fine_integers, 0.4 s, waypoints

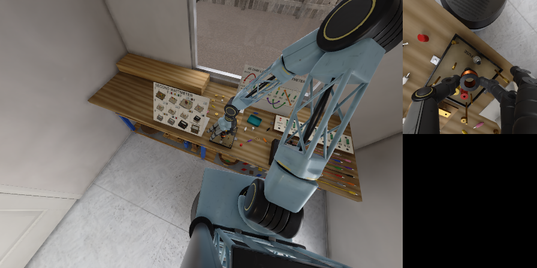R 505 155 836, -2 5 -100, -38 93 5, 36, tips 0 -31 175, 30 96 176, 0 28 178, -30 105 172. Base. Camera 6 217 1664, 48 10 -87, 20 -98 0
50466,15488,83563,5995,-30695,-827,3572,0,-3098,17544,3034,9597,17554,0,2804,17776,-3034,10463,17245,0,0,0

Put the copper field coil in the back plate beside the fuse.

50423,15438,83319,6025,-30736,-863,2098,0,-2250,17291,3034,9559,17571,0,1531,17419,-3034,10833,16963,1,0,-7
